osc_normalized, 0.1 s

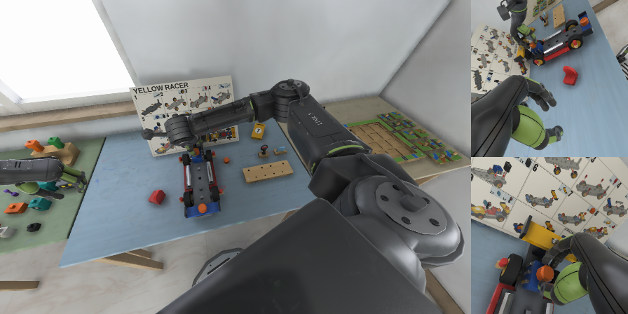R 523 -119 113, 0 0 -100, 87 -50 0, 26, tips 14 28 124, 24 69 125, 6 69 125, -10 42 56, -22 42 51. L 505 252 179, 0 1 -100, -2 100 1, 33, tips 16 -23 124, 24 -70 126, 6 -71 125, -10 -41 66, -21 -39 59. Base. Camera 88 -38 588, 53 -33 -78, -53 -85 0

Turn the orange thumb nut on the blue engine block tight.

[-0.003, -0.002, 0.000, -0.002, 0.000, 0.305, 0.38, 0.000, 0.000, 0.000, 0.000, 0.000, 0.000, 0.000, 0.000, 0.000, 0.000, -0.002, 0.007, 0.000, 0.000, 0.000, 0.000, 0.000, 0.000, 0.000, 0.000, 0.000, 0.32, 0.000, 0.000, 0.000, 0.000, 0.000, 0.000, 0.000, 0.000, 0.000, 0.000, 0.000, 0.000, 0.000, 0.000, 0.000, 0.000, 0.000, 0.000]
